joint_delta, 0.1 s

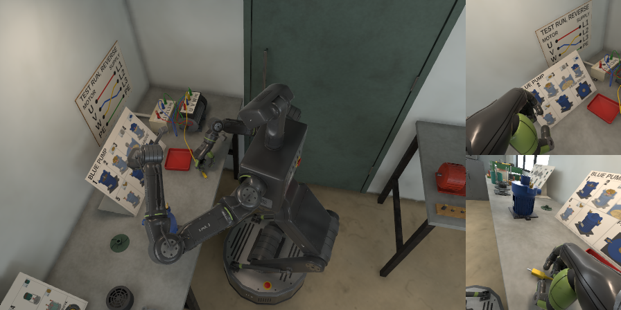R joints 17 25 -27 113 65 -79 -8, 356 -36 834, -30 29 -91, 55 83 8, 10, tips 18 29 106, 18 65 108, 7 43 74, -10 41 66, -22 39 59. L joints 112 65 -77 117 91 -82 59, 438 222 1168, 0 -26 -97, -100 0 0, 11, tips 18 -29 106, 18 -65 108, 6 -44 74, -10 -40 66, -21 -39 59. Torso joints 407. Base. Camera -202 775 2220, 27 -54 -80, -91 -42 -3

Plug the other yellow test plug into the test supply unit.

R517478480458509482514499t500500500i500500500m500500500r500500499l500500500 L500501500501500500500501t500500500i500500500m500500500r500500500l501500500 B500500500
